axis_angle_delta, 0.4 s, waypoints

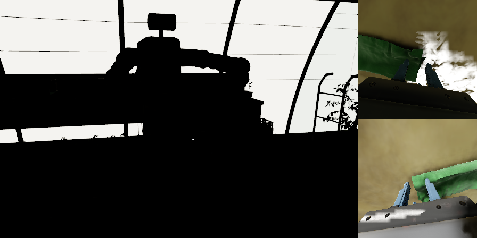R 956 13 837, -7 21 -98, -100 1 8, 39. L 957 101 836, -8 -21 -97, 100 0 -8, 43. Base. Camera 2051 -315 1282, -95 22 -23, 22 97 1

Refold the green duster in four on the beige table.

right position: -0.1 0.2 -2.4; rotation: -0.05 -0.99 -0.10 0.2
left position: -0.1 -0.1 -2.2; rotation: -0.03 -0.94 -0.34 0.1
base: 0.0 0.0 0.0
